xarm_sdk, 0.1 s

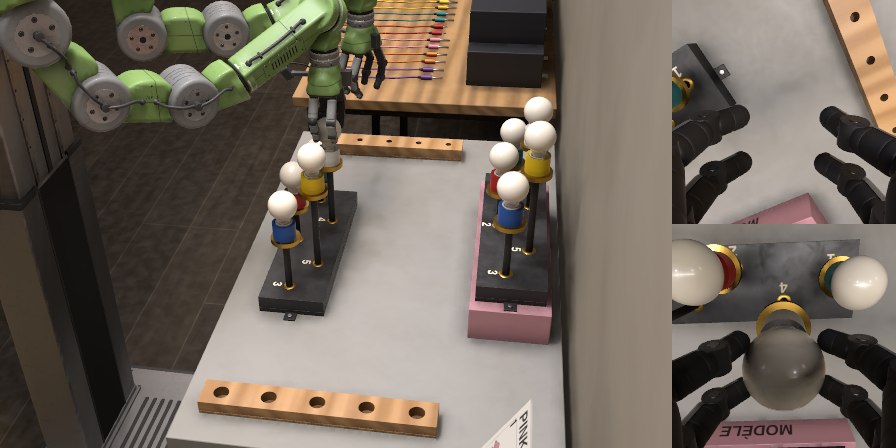R 483 167 261, 0 0 -100, 0 100 0, 44, tips 19 -30 146, 18 31 146, -18 31 147, -18 -31 146. L 513 404 250, 0 0 -100, 49 87 0, 46, tips 19 31 147, 18 -31 146, -18 -31 146, -18 31 147. Base. Camera 844 -1428 1121, -18 81 -56, 98 19 -4
right.set_servo_cartesian([482.7, 167.1, 260.9, -179.9, 0.1, 179.8])
right.set_gripper_position(299)
right.move_thumb(18.8, -29.8, 145.8)
right.move_index(18.4, 30.6, 146.2)
right.move_middle(-18.4, 30.9, 146.5)
right.move_ring(-18.4, -30.7, 146.2)
left.set_servo_cartesian([513.1, 403.6, 250.1, -179.7, -0.1, 150.4])
left.set_gripper_position(313)
left.move_thumb(18.7, 31.3, 146.9)
left.move_index(18.4, -31.1, 146.2)
left.move_middle(-18.4, -30.9, 146.2)
left.move_ring(-18.4, 30.7, 146.9)
base.move(0.0, 0.0, 0.0)

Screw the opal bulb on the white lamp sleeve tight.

right.set_servo_cartesian([482.3, 167.3, 261.4, -179.9, 0.0, 208.3])
right.set_gripper_position(305)
right.move_thumb(18.7, -29.9, 145.8)
right.move_index(18.4, 30.4, 146.2)
right.move_middle(-18.4, 31.2, 146.5)
right.move_ring(-18.4, -31.5, 146.2)
left.set_servo_cartesian([513.0, 403.5, 250.2, -179.8, -0.1, 150.4])
left.set_gripper_position(311)
left.move_index(18.4, -31.2, 146.1)
left.move_middle(-18.4, -30.3, 146.1)
left.move_ring(-18.4, 30.6, 147.0)
base.move(-0.1, 0.0, 0.0)
